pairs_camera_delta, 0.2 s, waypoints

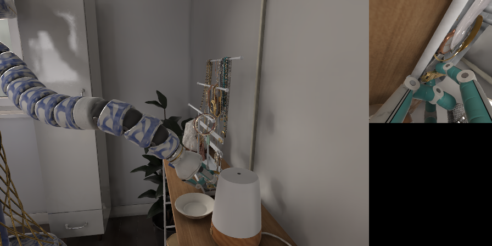R 87 197 704, 69 66 30, 70 -72 -3, 28, tips 0 28 102, 16 9 149, -17 10 151. Camera 370, 0 -97 -23

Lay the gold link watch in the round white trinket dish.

position x=+0 y=+3 z=+2 rotation rx=+0.1 ry=-0.1 rz=+0.2 grip=-16 thumb thumb_x=+0 thumb_y=+0 thumb_z=+0 index index_x=-6 index_y=-5 index_z=+0 middle middle_x=+5 middle_y=-7 middle_z=-1
